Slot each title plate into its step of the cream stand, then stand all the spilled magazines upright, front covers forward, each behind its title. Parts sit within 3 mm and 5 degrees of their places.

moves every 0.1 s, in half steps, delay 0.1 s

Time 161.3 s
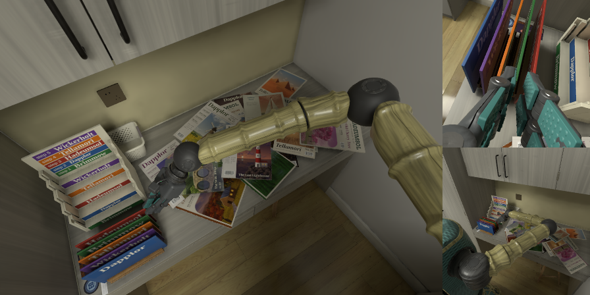C556 R429684315439570464450500586012e580613351

R494500497
R501498501
hold
hold
hold
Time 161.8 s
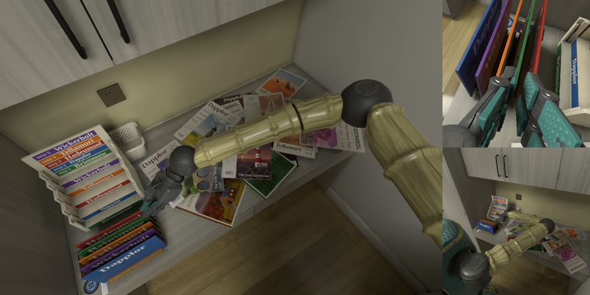C556 R427686314439571465450500587012e577613351

R494506494
R489512492
R483518489
R479522487
R477524486
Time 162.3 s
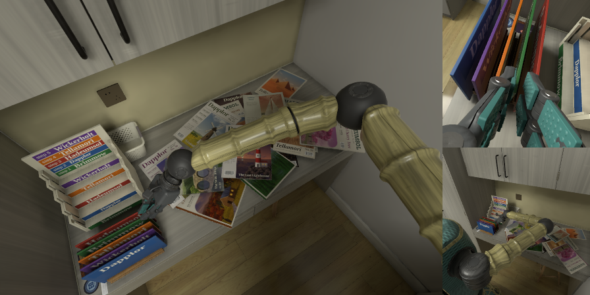C556 R424689312439571465450500587012e575615350

R479524487
R480524489
R484520490
R492510494
hold
